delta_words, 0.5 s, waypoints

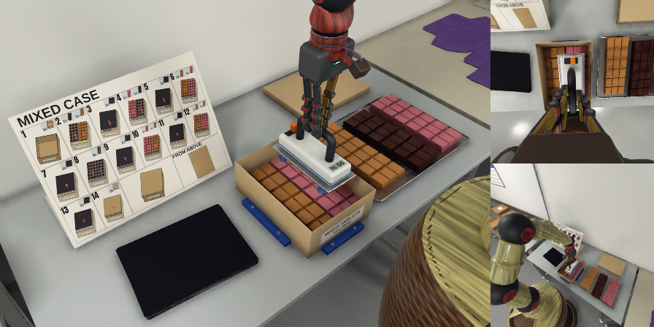R 141 549 693, 1 100 0, 80 -1 60, 17. Base. Camera 778, -1 69 72, 100 1 0

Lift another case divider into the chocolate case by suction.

R left 110 up 15 near 89 tipnear 1 ccw 30 close 8
